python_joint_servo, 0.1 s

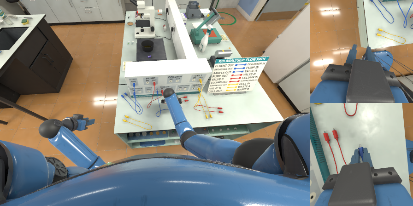R joints -11 15 75 -27 -96 101, 514 -234 850, -2 -47 -88, -100 3 0, 14. L joints 43 -9 135 27 -109 -47, 377 359 1027, 47 -14 -87, -29 -96 0, 30. Torso joints 761. Base. Camera 97 -5 1670, 50 -4 -87, -8 -100 0
right.servo_j([-0.194, 0.260, 1.313, -0.478, -1.682, 1.768])
right.gripper.move(0.014)
left.servo_j([0.743, -0.149, 2.362, 0.468, -1.894, -0.818])
left.gripper.move(0.030)
torso.move(0.761)
base.move(0.000, 0.000, 0.000)

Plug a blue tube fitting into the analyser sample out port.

right.servo_j([-0.202, 0.254, 1.327, -0.480, -1.679, 1.754])
right.gripper.move(0.000)
